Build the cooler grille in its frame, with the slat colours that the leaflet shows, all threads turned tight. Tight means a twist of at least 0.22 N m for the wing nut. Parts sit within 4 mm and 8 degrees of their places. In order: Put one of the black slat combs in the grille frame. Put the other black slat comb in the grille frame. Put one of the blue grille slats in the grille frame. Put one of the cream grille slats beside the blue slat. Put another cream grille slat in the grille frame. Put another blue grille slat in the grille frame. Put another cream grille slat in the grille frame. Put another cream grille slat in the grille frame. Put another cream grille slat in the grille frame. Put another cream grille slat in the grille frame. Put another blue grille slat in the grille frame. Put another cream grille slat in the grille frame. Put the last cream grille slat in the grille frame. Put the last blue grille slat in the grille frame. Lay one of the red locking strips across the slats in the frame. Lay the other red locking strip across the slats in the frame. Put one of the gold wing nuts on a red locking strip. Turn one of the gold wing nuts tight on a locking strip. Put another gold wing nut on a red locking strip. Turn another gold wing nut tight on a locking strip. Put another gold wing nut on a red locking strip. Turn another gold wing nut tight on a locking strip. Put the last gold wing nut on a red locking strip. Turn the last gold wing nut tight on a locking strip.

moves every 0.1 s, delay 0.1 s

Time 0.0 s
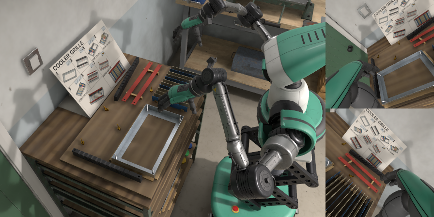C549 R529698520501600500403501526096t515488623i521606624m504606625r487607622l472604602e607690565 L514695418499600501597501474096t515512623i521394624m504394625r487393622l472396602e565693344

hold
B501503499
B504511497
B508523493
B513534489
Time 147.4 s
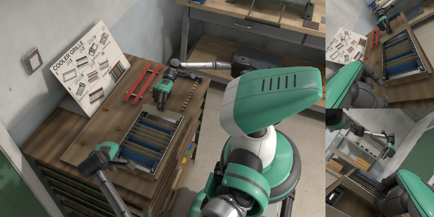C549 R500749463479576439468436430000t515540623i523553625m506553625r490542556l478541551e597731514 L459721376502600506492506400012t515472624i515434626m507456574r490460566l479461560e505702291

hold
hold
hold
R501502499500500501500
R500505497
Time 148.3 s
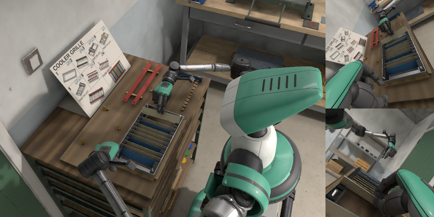C549 R499751462479576438470435431000t515540623i523553625m506553625r490542556l478541551e596733514 L459721376502600506492506400012t515472624i515434626m507456574r490460566l479461560e505702291

R498503498501501501500
R499504498501502502500
R500506496502502503500t500514494r500501499l500501500
R500508494502502503500
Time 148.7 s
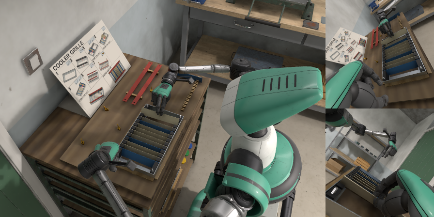C549 R498753461477576439470435430000t515541623i523553625m506553625r490542556l478541551e596734513 L459721376502600506492506400012t515472624i515434626m507456574r490460566l479461560e505702291

R500510492501502503500
R499511492501502502500
R499509493
R498507495
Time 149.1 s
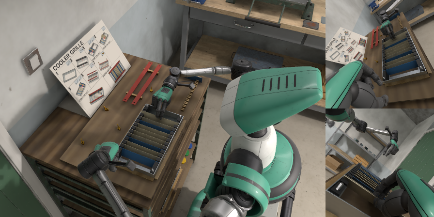C549 R498757458472576441470435430000t515541623i523553625m506553625r490543556l478542551e597735513 L459721376502600506492506400012t515472624i515434626m507456574r490460566l479461560e505702291

R499504497
hold
hold
Rt501507498i500497499m499496498
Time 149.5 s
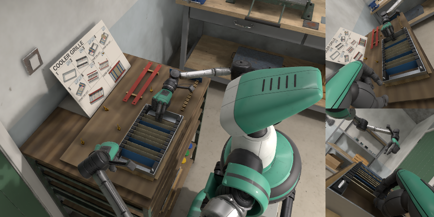C549 R497759457472576442470435430000t515541623i523553625m506553625r490543556l478542551e597736513 L459721376502600506492506400012t515472624i515434626m507456574r490460566l479461560e505702291

R500499500t501500500i500499500m500499500
R501499501t500499500i500501500m500501500
R501498501t500499500i499502500m500502500
R501496502t500499500i500502500m500502500
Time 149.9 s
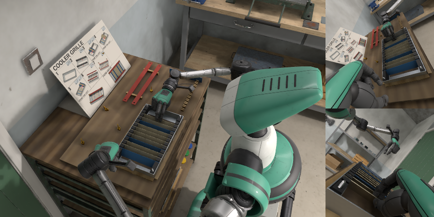C549 R497759457472576442470435430000t515539624i523554625m506553625r490543556l478542551e597736513 L459721376502600506492506400012t515472624i515434626m507456574r490460566l479461560e505702291

R502493504
R505488510501500500500i500501500
R509485518502500499500t500499500i500502500m500503500r500499502l500499501
R513486529505500497500r500498504l500499503e512482505
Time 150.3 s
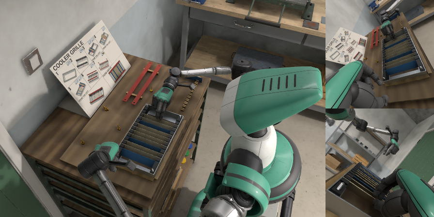C549 R498756459472577442470436429003t515538624i523556625m506555625r490543556l478542551e598734513 L459721376502600506492506400012t515472624i515434626m507456574r490460566l479461560e505702291

R518492539508500496500t500498500r500497504l500499504
R520496545510500495500i500501500r500499505l501498506
R522499547510500495500
R522499548510500495500t500499501r500500502l500500502
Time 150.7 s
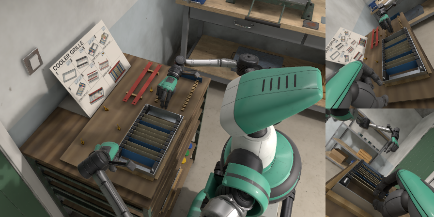C549 R505752474476583450467444424007t515536624i523557625m506558625r490540561l478540555e604728515 L459721376502600506492506400012t515472624i515434626m507456574r490460566l479461560e505702291

R522499549510500495500r500500502l500500502
R522500549511500494500r500500502
R522500548511500494500r500500502
R522500548511500495500r500500502
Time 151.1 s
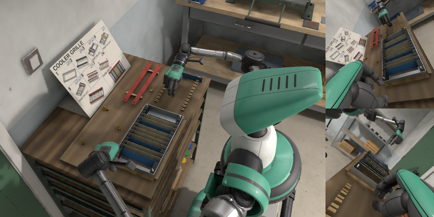C549 R515753497482592464463460416008t515535625i523558625m506558625r490540564l478539559e609723516 L459721376502600506492506400012t515472624i515434626m507456574r490460566l479461560e505702291

R521500548511500495500l501500501
R522500548511500495500e499493501
R521500547510500495500e497493501
R521500546510500495500
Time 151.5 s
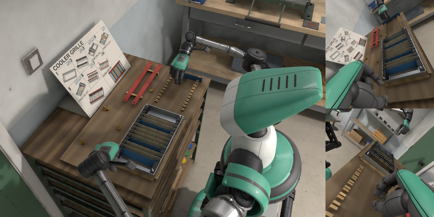C549 R523753515488596477461474412008t515535625i523558625m506558625r490540566l479539560e610721516 L459721376502600506492506400012t515472624i515434626m507456574r490460566l479461560e505702291

R519501543510500495500
R515500533508500496500
R509500521505500497500
R504500509
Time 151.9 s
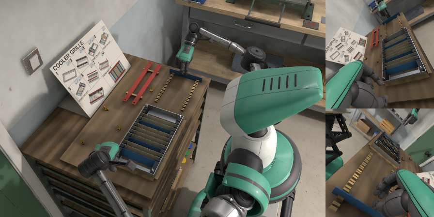C549 R532753534494599490459488409008t515535625i523558625m506558625r490540566l479539560e607719516 L459721376502600506492506400012t515472624i515434626m507456574r490460566l479461560e505702291

hold
R500500500
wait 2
R500501500
R500503500
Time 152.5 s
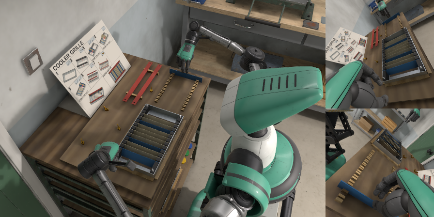C549 R532753536495599491459490409008t515535625i523558625m506558625r490540566l479539560e607719516 L459721376502600506492506400012t515472624i515434626m507456574r490460566l479461560e505702291

R500506500
R500509500500499500500
R500510500
R500510500t500504500i501498500m500497500
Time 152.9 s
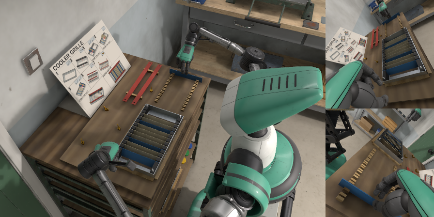C549 R532757536495599491460490409008t515535625i523558625m506558625r490540566l479539560e607720516 L459721376502600506492506400012t515472624i515434626m507456574r490460566l479461560e505702291

R500507500t500506500i501495500m500495500
R500504500t500506500i500495500m500495500
Rt500505500i500495500m500495500
Rt501507498i499498499m500498499l500500499
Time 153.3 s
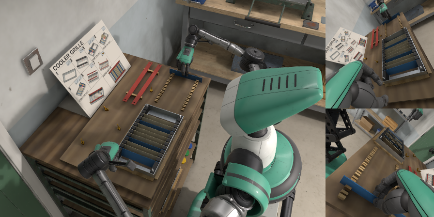C549 R532759536495599491460490409000t515539625i524554626m506554626r490540566l479539560e607721516 L459721376502600506492506400012t515472624i515434626m507456574r490460566l479461560e505702291

Rt502514494i498495497m499495496r500500497l500500497
Rt502519492i498493496m499493495
R500499500t502517493r500500497l501500497
R500495500i498492497m500491496r500500497l501501498
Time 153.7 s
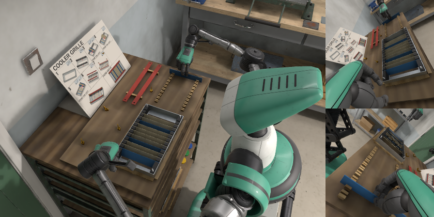C549 R532759536495599491460490409000t515542624i524554625m506554625r490540563l479539557e607721516 L459721376502600506492506400012t515472624i515434626m507456574r490460566l479461560e505702291

R500491500l501501498
R500482499r500500497l500500498
R499475496499500500500
R495475487497500501500r500501497l500500498
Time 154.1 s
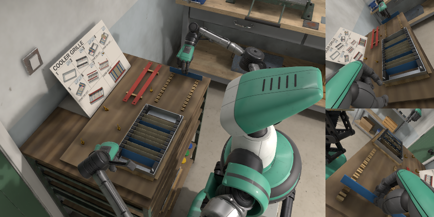C549 R532752535495599491460489409000t515542624i523554625m507553625r490540560l479540554e606720516 L459721376502600506492506400012t515472624i515434626m507456574r490460566l479461560e505702291

R490480477494500502500
R484487466491500503500r500501498l500501498
R480493458489500504500
R479497454488500504500e503501500
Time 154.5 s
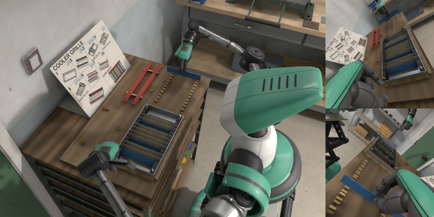C549 R527746524492598482461480410000t515542624i523554625m507553625r490541557l479541552e606720516 L459721376502600506492506400012t515472624i515434626m507456574r490460566l479461560e505702291

R479497453488500504500r499501499l500501499
R479496453488499504500
R478497452488499504500
R478497453487500504500
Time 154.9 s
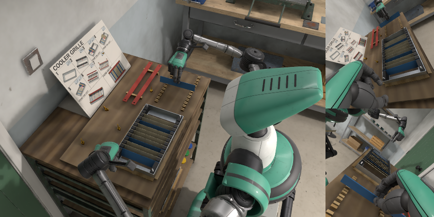C549 R517745502487592464463462415000t515542624i523554625m507553625r490542556l478542551e606722516 L459721376502600506492506400012t515472624i515434626m507456574r490460566l479461560e505702291

R478497453487500504500
R478498453487500505500
R478498453488500505500e490509499
R480500455489500504500e489509499
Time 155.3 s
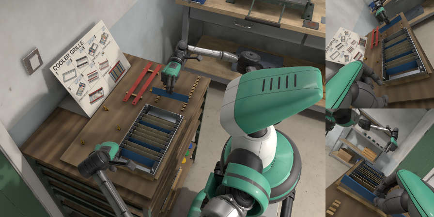C549 R509744484483585450466447422000t515542624i523554625m507553625r490542556l478542551e603725516 L459721376502600506492506400012t515472624i515434626m507456574r490460566l479461560e505702291

R482503459489500503500e488511498
R486510470492500503500
R491515482495500502500
R497514492
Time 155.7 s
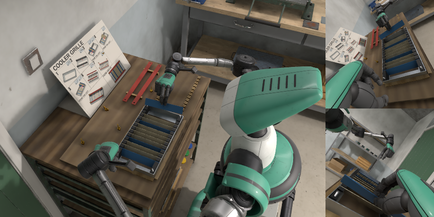C549 R502746469480577440468437429000t515542624i523554625m507553625r490542556l478542551e599729515 L459721376502600506492506400012t515472624i515434626m507456574r490460566l479461560e505702291

R499510498
R500505500
hold
hold
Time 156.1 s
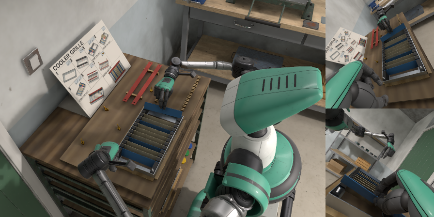C549 R501750468480576439468436430000t515542624i523554625m507553625r490542556l478542551e598732514 L459721376502600506492506400012t515472624i515434626m507456574r490460566l479461560e505702291

hold
R500501498503500500500
R499503496506500499500
R498504495505500499500
R497504496
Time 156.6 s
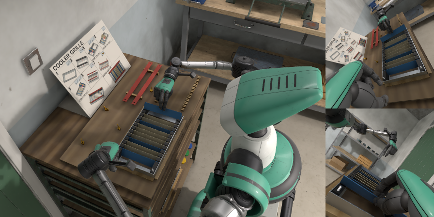C549 R501751467480580443468439427000t515542624i523554625m507553625r490542556l478542551e598731514 L459721376502600506492506400012t515472624i515434626m507456574r490460566l479461560e505702291

R496504498
R496503500
R498503499501500501500t501516493i499493497m498491495r500501499
R499503497501501502500
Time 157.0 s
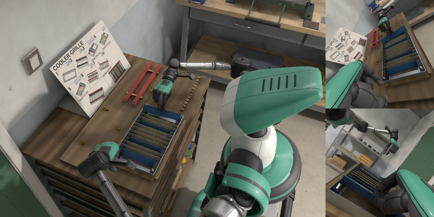C549 R500752466480580443468440427000t515542624i523554625m507554625r490542556l478542551e596732514 L459721376502600506492506400012t515472624i515434626m507456574r490460566l479461560e505702291

R500506495501502502500
R500508494501503503500
R499510493502502503500
R499511492501502502500
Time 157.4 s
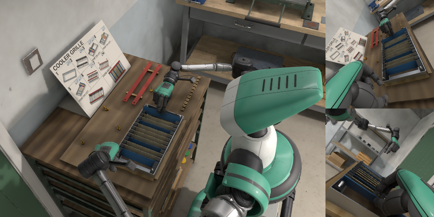C549 R500756464475580446468440426000t514541624i524553625m505553625r490543556l478542551e598733514 L459721376502600506492506400012t515472624i515434626m507456574r490460566l479461560e505702291

R499510493
R499507495i499494498m500492496
R499503497
hold
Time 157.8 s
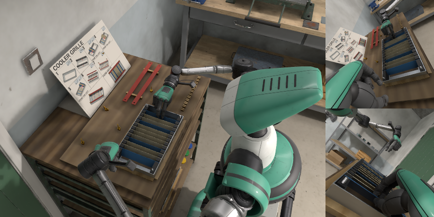C549 R499759462474580446468440426000t514541624i524553625m506553625r490543556l478542551e598734514 L459721376502600506492506400012t515472624i515434626m507456574r490460566l479461560e505702291

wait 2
Rt500508497i499497499m500496498
R500499501t501500500i500499500m500499500
Rt500499500i500501500m500501500
R501498501t500499500i500502500m500502500
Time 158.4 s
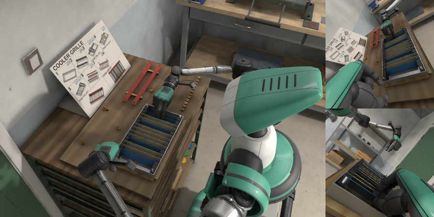C549 R499759462474580446468440427000t515540624i524554625m506554625r490543556l478542551e598734514 L459721376502600506492506400012t515472624i515434626m507456574r490460566l479461560e505702291

R502495503t500499500i500503500m500502500
R502492505501500500500t500498500i500503500m500503500
R503486506502500500500m500502500
R503481506504500498500t500498500r500499502l500499501e501488503
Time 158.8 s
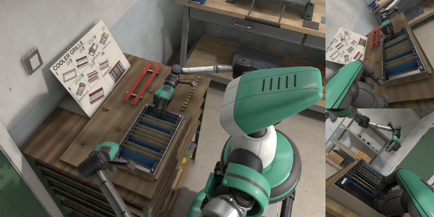C549 R500757463474580446468441426003t515538624i524557625m506556625r490543556l478542551e599733514 L459721376502600506492506400012t515472624i515434626m507456574r490460566l479461560e505702291

R502480503509500496500m500501500r500498506l501498505e496484504
R500482498514500494500t500499500r500499504l500499503
R498485494517500492500r500498504l501499505
R496486493518500491500r500499505l501499504
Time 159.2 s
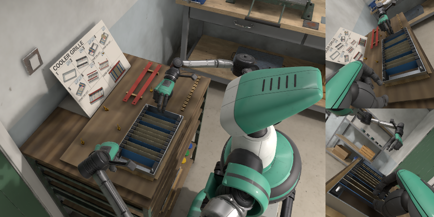C549 R500750464479587456465451420007t514536624i524558625m506558625r490541560l478540555e598728515 L459721376502600506492506400012t515472624i515434626m507456574r490460566l479461560e505702291

R496488493518500491500
R497488493518500491500r500501503l500500502
R497488493518500492500
R497489493517500492500r500500501l500500501
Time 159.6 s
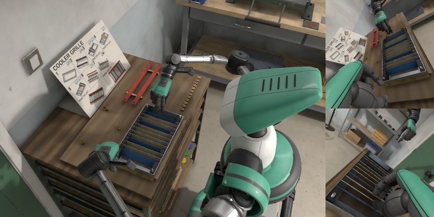C549 R499745462492598483461481410007t514536624i524558625m506558625r490540565l479539559e586722515 L459721376502600506492506400012t515472624i515434626m507456574r490460566l479461560e505702291

R498492495513500494500
R499495497508500496500
R500497499504500498500
hold
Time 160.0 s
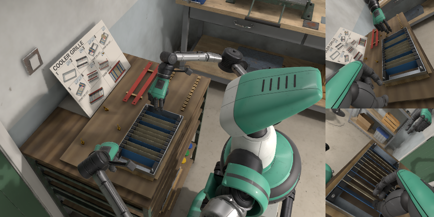C549 R499742461500600499460499408007t514536624i524558625m506558625r490540566l479539560e579718513 L459721376502600506492506400012t515472624i515434626m507456574r490460566l479461560e505702291

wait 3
Ri499501500
R500500500t500494501i499508502m500497498
Rt500480503i499523504m499487485
Rt500465501i495536501m499483466
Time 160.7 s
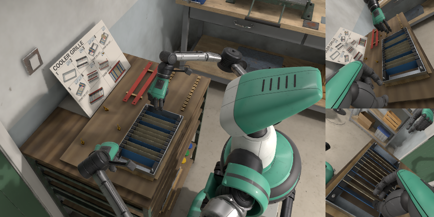C549 R499742461500600500460500408009t514535625i524560626m506557625r490540566l479539560e579718513 L459721376502600506492506400012t515472624i515434626m507456574r490460566l479461560e505702291

Rt500461497i495536496m501491459
Rt501471496i495524495m501500468
Ri496511497
Ri497503499
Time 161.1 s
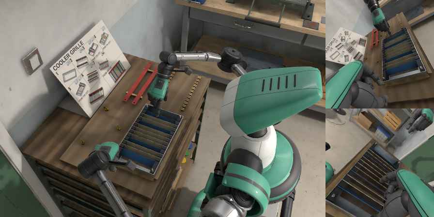C549 R499742461500600500460500408064t515493624i518602625m506543580r490540566l479539560e579718513 L459721376502600506492506400012t515472624i515434626m507456574r490460566l479461560e505702291

hold
R500500501500501500500t500507501i499498500
R499501505500505500500t499513501i499492501
R497503512500510501500t500515501i500488501
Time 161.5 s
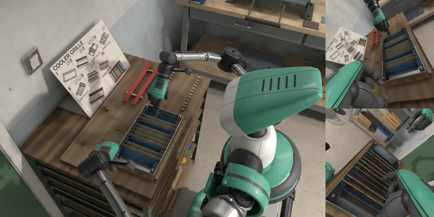C549 R499742461500600500459500409066t515492624i515603624m506544575r490540566l479539560e579718513 L459721376502600506492506400012t515472624i515434626m507456574r490460566l479461560e505702291

R494505524500518501500t500513500i500485501e516497504
R490507536500526500500t500513500i500486500e521496505
R488509542499532500500t500514500i500487500e523496505
R488510544499534501500t500514500i500488500
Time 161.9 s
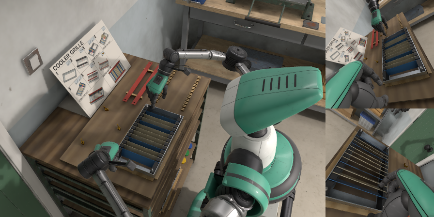C549 R495745472500600500435500424039t515510624i515585625m506544575r490540566l479539560e585718515 L459721376502600506492506400012t515472624i515434626m507456574r490460566l479461560e505702291

R488510544500534501500t500511500i500488500
R488509544500534501500t500502500i500496500m500500499
R488510543500534501500t500498500i500499500
R488510544501534501500t500502500i500497500
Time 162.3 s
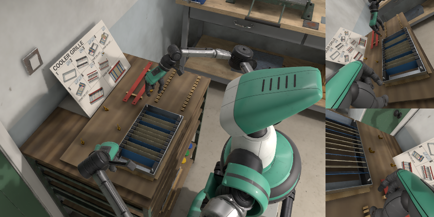C549 R490749493498600499405498469024t515520624i515574625m506544574r490540566l479539560e594717516 L459721376502600506492506400012t515472624i515434626m507456574r490460566l479461560e505702291

R487510544501534501500t500505499i500494499
R487509544501534501500t500501500i500498500m500500501
R488509542501533501500t500502500i500498500
R489509539501531501500t501508499i501492499m500500498r500500498l500500498e491499499
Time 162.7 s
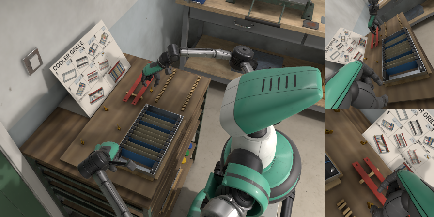C549 R484754511498600500401498516020t515523624i515571625m506544574r490540566l479539560e593718516 L459721376502600506492506400012t515472624i515434626m507456574r490460566l479461560e505702291

R491507529501523501500t500502500i500498500m500500499r500501500l501500500
R494503519501515500500t499498500i499502500m500500501r500500501
R497501509501508500500t499496501l500500501
Rm500500501
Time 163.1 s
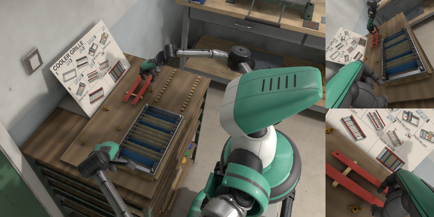C549 R482756520498600501408497539017t515525624i515569625m506544574r490540566l479539559e590718516 L459721376502600506492506400012t515472624i515434626m507456574r490460566l479461560e505702291

hold
hold
hold
R500502500
R500505500
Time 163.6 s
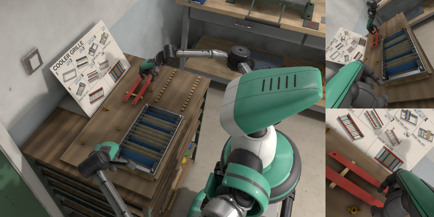C549 R482756520497600502409497540018t515523625i515570625m506544575r490540566l479539560e590718516 L459721376502600506492506400012t515472624i515434626m507456574r490460566l479461560e505702291

R500509500
R500512499
R500513499
R500510500
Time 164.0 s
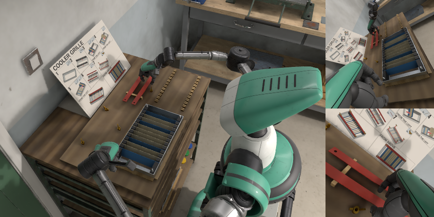C549 R481760520497600502409497540018t515523625i515570625m506544575r490540566l479539560e590719516 L459721376502600506492506400012t515472624i515434626m507456574r490460566l479461560e505702291

R501506500
hold
hold
hold
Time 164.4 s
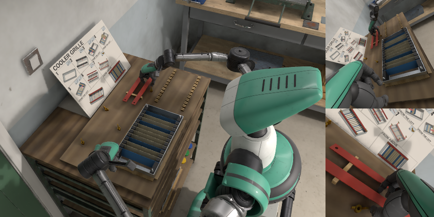C549 R482762520497600502409497540018t515523625i515570625m506544575r490540566l479539560e590720516 L459721376502600506492506400012t515472624i515434626m507456574r490460566l479461560e505702291

Rt500507500i500496501
hold
Rt500506500i500495500
Rt500505500i500493500
Rt500505500i500493500
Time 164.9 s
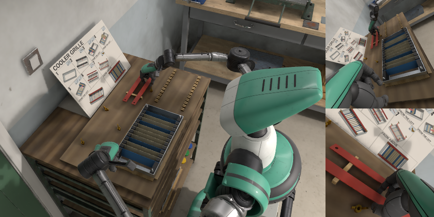C549 R482762520497600502409497540010t515530625i515566626m506544574r490540566l479539560e590720516 L459721376502600506492506400012t515472624i515434626m507456574r490460566l479461560e505702291

Rt500504499i500495499
Rt501511496i502489496m500500498r500500498l500500498
R500500500t502518493i503483493m500500497r500500497l501500497
Rt502520493i503482493m500500497r500500497
Rm500500497r500500497l501501497
Rt502519494m500500497r500500497
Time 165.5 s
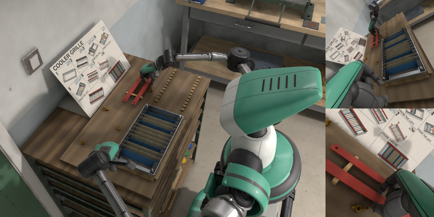C549 R482762520497600502409497540007t515531624i515563625m506544572r490540564l479539557e590720516 L459721376502600506492506400012t515472624i515434626m507456574r490460566l479461560e505702291

Rm500500497r500500497l500500498
Rm500500497r500500497l500500498
R500497499
R500493498m500500497r500501497l500501498
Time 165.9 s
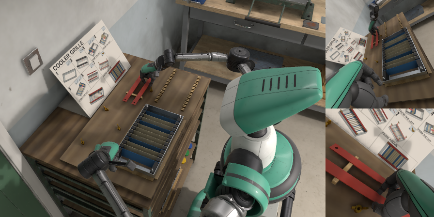C549 R482762520497600502409497540007t515531624i515563625m506544568r490540560l479540554e590720516 L459721376502600506492506400012t515472624i515434626m507456574r490460566l479461560e505702291

R502487492
R505481481m500500497l500501498
R508479468499500500500
R511481457m500501498r499501499l500501499
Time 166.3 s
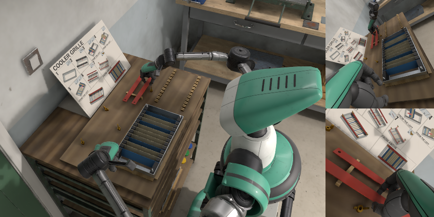C549 R483757515497600502409497540007t515531624i515563625m507544564r490541557l478541552e591718516 L459721376502600506492506400012t515472624i515434626m507456574r490460566l479461560e505702291

R513486450
R513491448e497495500
R513495447r500502499e493495499
R513498447
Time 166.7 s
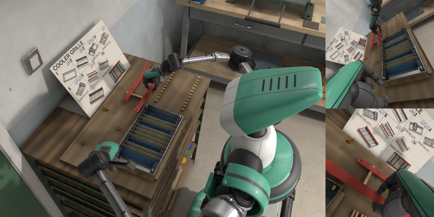C549 R488752494497600501409497540007t515531624i515563625m507545563r490542556l478542551e590717516 L459721376502600506492506400012t515472624i515434626m507456574r490460566l479461560e505702291

R513498447
R513499447
R513499447
R513500447
